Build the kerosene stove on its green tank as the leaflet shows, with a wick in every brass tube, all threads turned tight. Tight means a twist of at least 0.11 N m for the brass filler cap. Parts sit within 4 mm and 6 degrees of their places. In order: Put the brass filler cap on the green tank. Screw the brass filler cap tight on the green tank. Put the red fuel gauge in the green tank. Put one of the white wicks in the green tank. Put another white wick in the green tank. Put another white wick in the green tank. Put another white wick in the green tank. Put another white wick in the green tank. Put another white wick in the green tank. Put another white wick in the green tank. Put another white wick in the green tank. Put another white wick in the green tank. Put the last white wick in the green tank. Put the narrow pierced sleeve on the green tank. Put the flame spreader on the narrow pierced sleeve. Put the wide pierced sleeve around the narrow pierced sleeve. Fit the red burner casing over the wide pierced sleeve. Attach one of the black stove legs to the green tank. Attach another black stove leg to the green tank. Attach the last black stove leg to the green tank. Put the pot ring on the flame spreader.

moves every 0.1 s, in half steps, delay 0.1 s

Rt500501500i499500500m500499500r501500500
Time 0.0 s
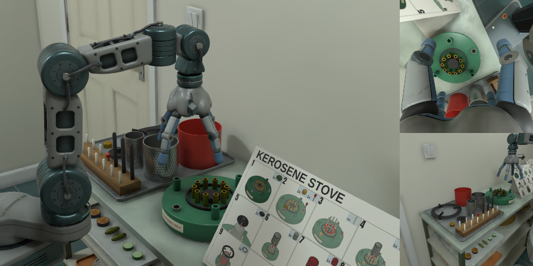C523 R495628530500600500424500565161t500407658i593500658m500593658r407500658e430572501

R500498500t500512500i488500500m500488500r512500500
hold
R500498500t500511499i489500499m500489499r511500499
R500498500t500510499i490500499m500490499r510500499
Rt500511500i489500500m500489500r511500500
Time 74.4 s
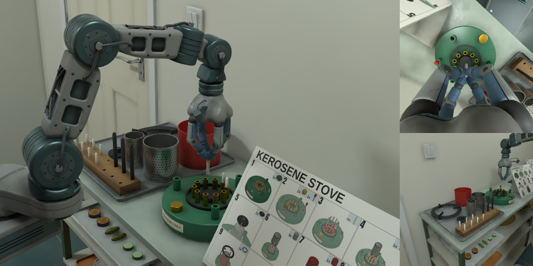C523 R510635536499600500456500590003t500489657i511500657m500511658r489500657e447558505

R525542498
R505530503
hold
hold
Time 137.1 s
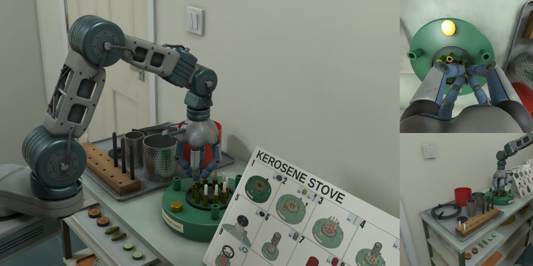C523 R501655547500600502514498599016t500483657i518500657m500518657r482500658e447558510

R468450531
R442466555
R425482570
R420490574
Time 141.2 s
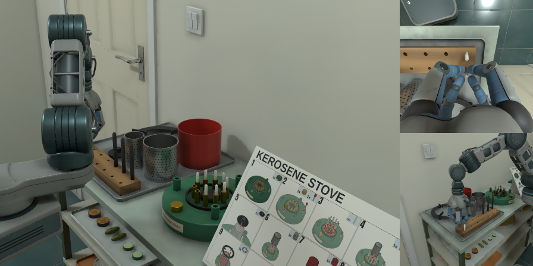C523 R408667634500600500514500599016t500483657i518500657m500518657r482500658e416568571

hold
hold
Rt500505500i495500500m500495500r506500500
hold
Rt500505500i495500500r506500500
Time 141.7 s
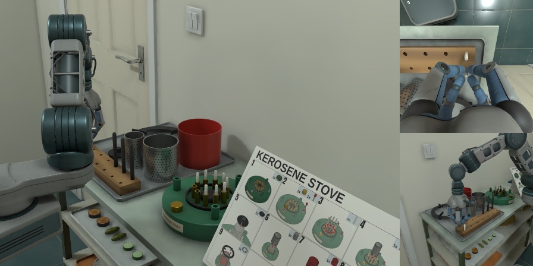C523 R408667635500600500514500599010t500486657i515500658m500515657r486500658e416568571

Rt500505500i495500500m500495500r506500500
Rt500505500i495500500m500495500r506500500
Rt500501499i498500499m500499499r503500498
Rt500504497i493500496m500493496r508500495
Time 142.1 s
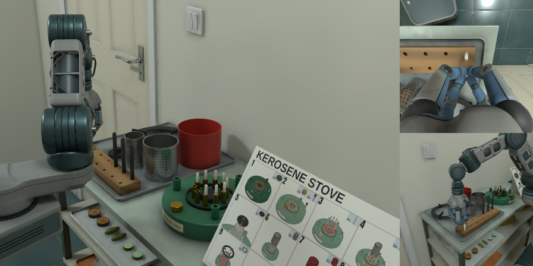C523 R408667635500600500514500599005t500489659i513500659m500513659r489500659e416568571

Rt500508495i487500492m500487492r513500492
Rt500510494i484500490m500484491r516500490
Ri485500491m500485492
Rr515500491
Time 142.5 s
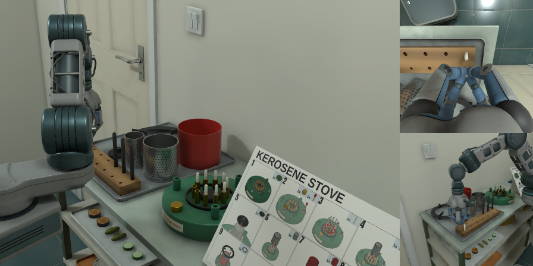C523 R408667635500600500514500599003t500490657i511500657m500512657r490500657e416568571

hold
Rt500508496
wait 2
R500476500
R501448498
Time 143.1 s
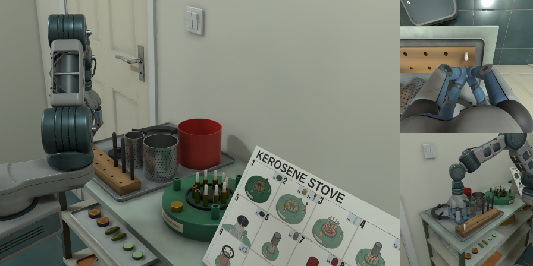C523 R408667635500600500514500599003t500490657i511500657m500512657r490500657e416568571

R505420496e507484471
R512406489
R531406475500498500500
R548418460499496502500
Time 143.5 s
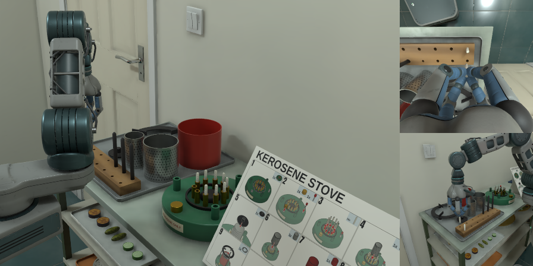C523 R409652633500600500514500599003t500490657i511500657m500512657r490500657e418564565

R565442445497494501500
R578464436498492499500
R583484432500492500500
R584494431500492500500
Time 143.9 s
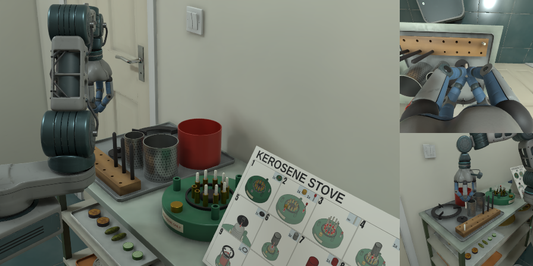C523 R424638621500600500509500600003t500490657i511500657m500512657r490500657e425558548

R585498429498494499500
R583496428498494499500
R583496428498492499500
R582496427500492500500
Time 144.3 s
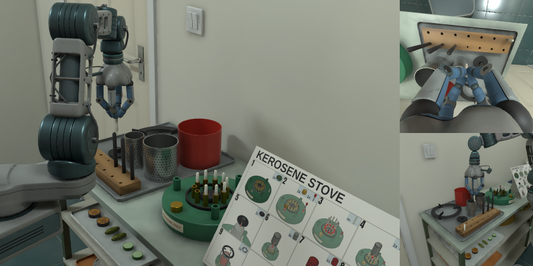C523 R442637606500600501504499600003t500490657i511500657m500512657r490500657e430555535

R580498426500494500500
R578498422498494499500
R576496421498494499500
R573496418498492499500
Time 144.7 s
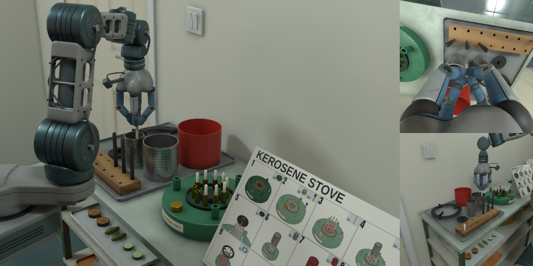C523 R458637591500600501499499600003t500490657i511500657m500512657r490500657e432554526

R572496416500492500500
R569498414500494500500
R566498414498494499500
R564496413498492499500e509502458
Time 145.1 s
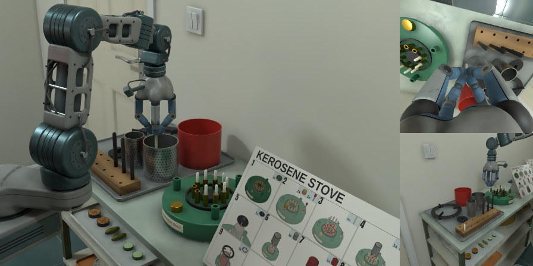C523 R475636571500600501493499600003t500490657i511500657m500512657r490500657e434553513

R564496410498492499500
R563496407500494500500
R563498412500494500500
R563500415498494499500m500485491r514500492
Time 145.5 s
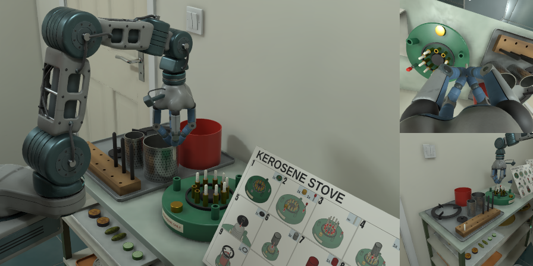C523 R488635552500600501488499599003t500490657i511500657m500512657r490500657e436554505

R559506417498494499500
R551514426500494500500
R532530454
R514540483
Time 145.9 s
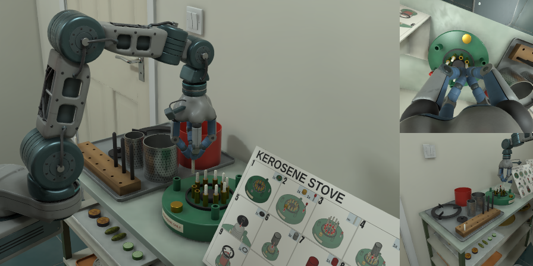C523 R500637535500600501483499599003t500490657i511500657m500511657r490500657e440555501

R503528499498500499500
hold
hold
hold
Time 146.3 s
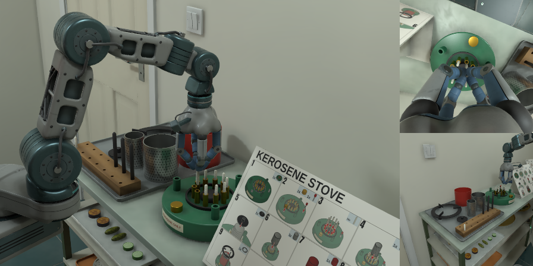C523 R501642534500600500483500599003t500490657i511500657m500511657r490500657e441555501

hold
hold
hold
R500518500
R500534500
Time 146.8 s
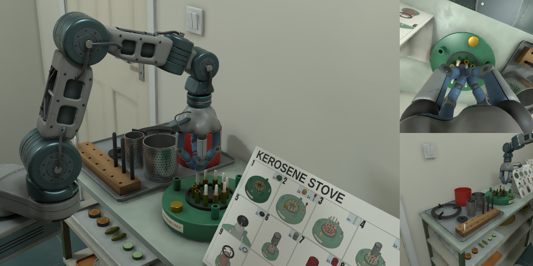C523 R501643534500600500483500599003t500490657i511500657m500511657r490500657e441556502

R500542500
R499540502
R497542501
R500538500
